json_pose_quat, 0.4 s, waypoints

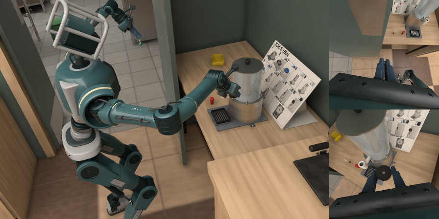R 620 -269 252, 59 28 -76, 42 -91 -1, 39. L 376 305 373, 51 -23 -83, -41 -91 0, 4. Base. Camera 6 -1206 1080, 22 75 -63, 92 -37 -12
{"right": {"position": [0.620, -0.269, 0.252], "rotation": [0.077, -0.916, -0.201, -0.339], "gripper": 0.039}, "left": {"position": [0.376, 0.305, 0.373], "rotation": [0.061, 0.936, -0.198, 0.286], "gripper": 0.004}, "base": [0.000, 0.000, 0.000]}

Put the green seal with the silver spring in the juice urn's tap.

{"right": {"gripper": 0.000}, "left": {"position": [0.460, 0.165, 0.344], "rotation": [0.073, 0.924, -0.248, 0.281], "gripper": 0.000}}
